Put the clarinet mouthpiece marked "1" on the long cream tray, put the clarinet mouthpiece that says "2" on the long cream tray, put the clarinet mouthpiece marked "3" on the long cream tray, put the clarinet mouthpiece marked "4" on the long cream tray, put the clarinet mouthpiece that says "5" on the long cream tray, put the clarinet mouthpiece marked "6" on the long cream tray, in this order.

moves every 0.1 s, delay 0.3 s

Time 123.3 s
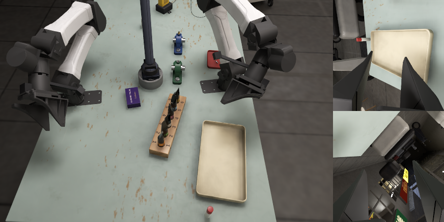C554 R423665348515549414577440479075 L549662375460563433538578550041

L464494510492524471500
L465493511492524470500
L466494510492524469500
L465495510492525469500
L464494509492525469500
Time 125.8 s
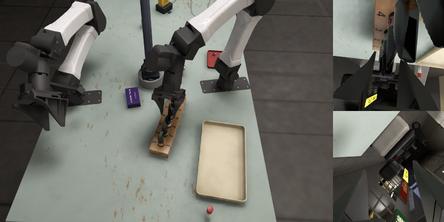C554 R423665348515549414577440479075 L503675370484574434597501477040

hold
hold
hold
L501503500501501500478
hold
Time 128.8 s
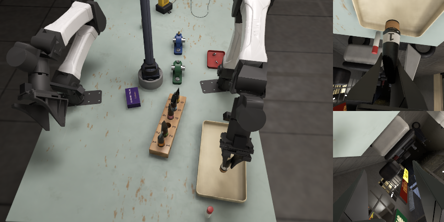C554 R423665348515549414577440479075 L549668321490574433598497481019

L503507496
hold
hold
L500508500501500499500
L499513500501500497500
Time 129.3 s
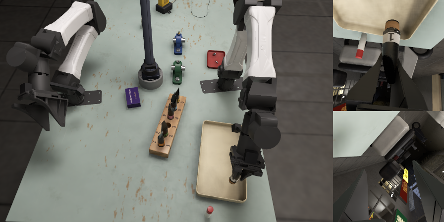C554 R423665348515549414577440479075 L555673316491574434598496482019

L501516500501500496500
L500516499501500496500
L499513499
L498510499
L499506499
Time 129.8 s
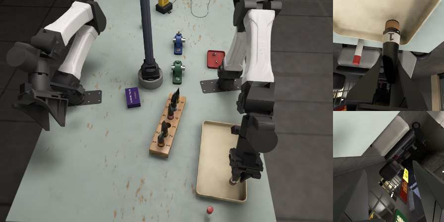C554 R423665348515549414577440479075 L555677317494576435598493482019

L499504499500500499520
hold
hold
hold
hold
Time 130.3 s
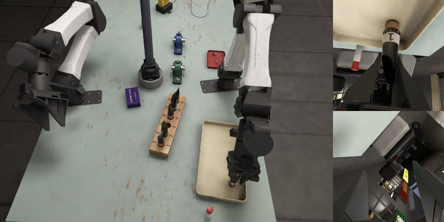C554 R423665348515549414577440479075 L555680316495576435598492483035

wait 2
L502495505
L503487511500501500500
L503475523500502500500
L502467533500503500500
L498464545500506500500
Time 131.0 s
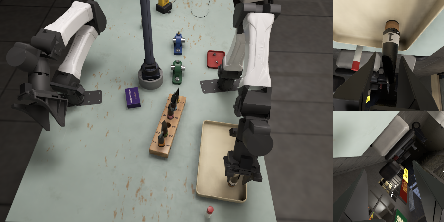C554 R423665348515549414577440479075 L555679317495576435598491483039

L493469553500510500500
L489478560501513500500
L483488563502515500500
L479495565502515500500
L478498565501515500500
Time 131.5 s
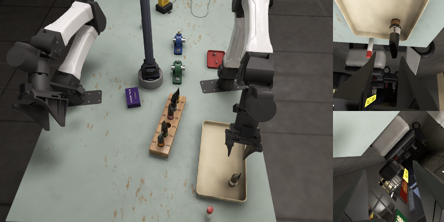C554 R423665348515549414577440479075 L553665335488576436596492472039

L477499563500515500500
L478499561500514500500
L476500560501515500500
L474501561501515501500
L473501562501515501500
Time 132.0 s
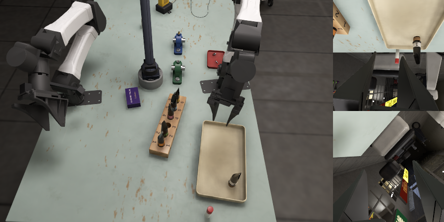C554 R423665348515549414577440479075 L544663359476576440589492454039

L473500564501515502500
L474500563501515502500
L474501562501515502500
L474504556501513502500
L476508546501509501500
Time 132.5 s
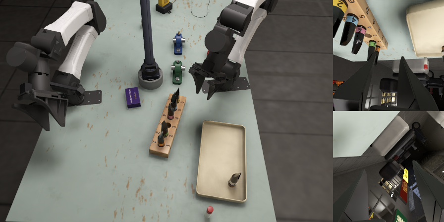C554 R423665348515549414577440479075 L532662385461576447577495436039

L480510531500506501500
L484509517500503501500
L490507506
hold
hold
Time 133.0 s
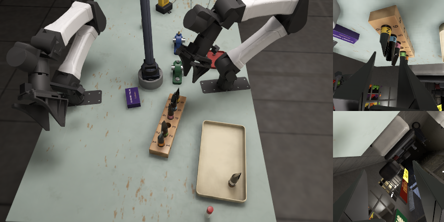C554 R423665348515549414577440479075 L521664405452575455566498425039

hold
L495505495
L490510489
L485516484500500499500
L482521481
L482524482
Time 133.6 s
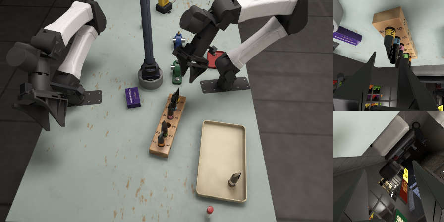C554 R423665348515549414577440479075 L518666405451575455566498425039

L484526485
L488523489
L491517492
hold
L498506498
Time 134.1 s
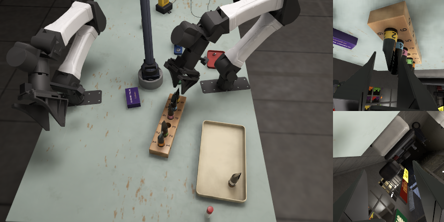C554 R423665348515549414577440479075 L512673398452575455566498425039

hold
hold
L500502499
L500502499500500499479
hold
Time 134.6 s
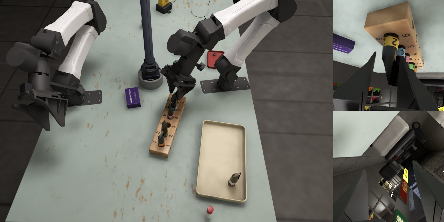C554 R423665348515549414577440479075 L509677396452575455566498425039

hold
L501501499500499500493
hold
hold
hold
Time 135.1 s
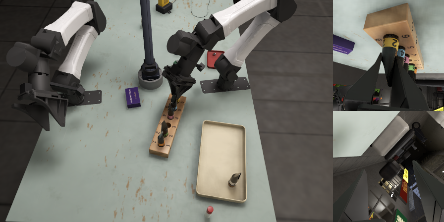C554 R423665348515549414577440479075 L509678396452576455566497425021

hold
L500493499500500500500
L500484499500500501500
L500473499
L504467499
L521473493499499500500
L540484484499497498500
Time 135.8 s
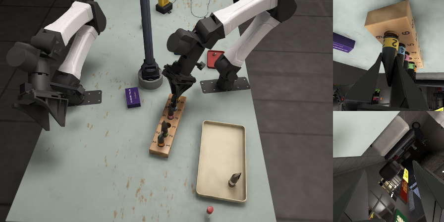C554 R423665348515549414577440479075 L509675396452576456566498425021

L546492468499495497500
L540495455499495498500
L529498445499495498500
L520498440499494499500
L515497436499494500500
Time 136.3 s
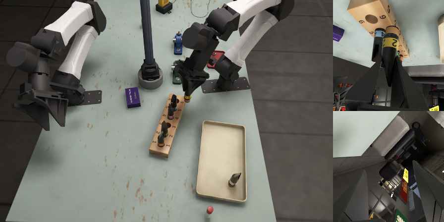C554 R423665348515549414577440479075 L521667389456576453569496428021

L514497434499493500500
L514497434499493499500
L513497435499493499500
L513499435499493499500
L513501435500493500500
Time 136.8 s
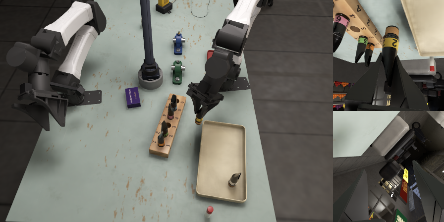C554 R423665348515549414577440479075 L531667361462577449575494435021

L513502435500493500500
L512503436500494500500
L510507443500495500500
L509513453
L506518470500498500500
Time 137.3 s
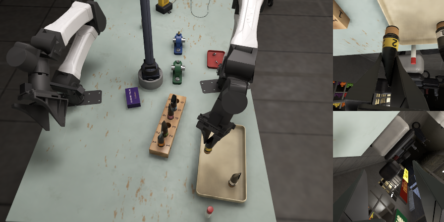C554 R423665348515549414577440479075 L536668337467577445581493441021

L504519484
L501512492500499500500
hold
hold
hold
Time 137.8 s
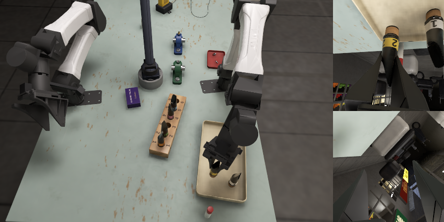C554 R423665348515549414577440479075 L539674322470578445583493445021

L501507498
L501513498
L501518499
L501518499
L501515499
L501511499
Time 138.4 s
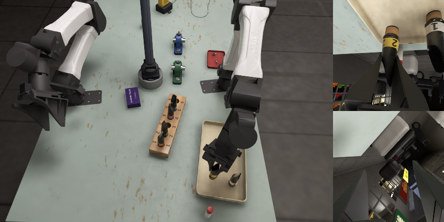C554 R423665348515549414577440479075 L539676322470578445583493445021

L501507499
L501504499500500500519
hold
hold
hold
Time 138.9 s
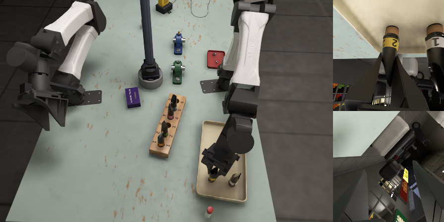C554 R423665348515549414577440479075 L539681322469577444583493445021

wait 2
L504496505
L508488511
L512475522500497500500
L511464531500494500500
L500459540499491501500
L487462545499489502500
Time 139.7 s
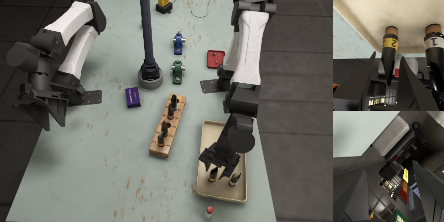C554 R423665348515549414577440479075 L540680323470578445583493445040

L469472548499488502500
L458482547499487502500
L451489544499487503500
L448491542498487504500
L446493542498487504500
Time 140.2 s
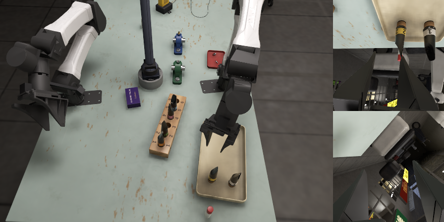C554 R423665348515549414577440479075 L537665339475576440589494455040

L446497542499487503500
L450499538499489502500
L454501529499492502500
L464505518499495502500
L475507507
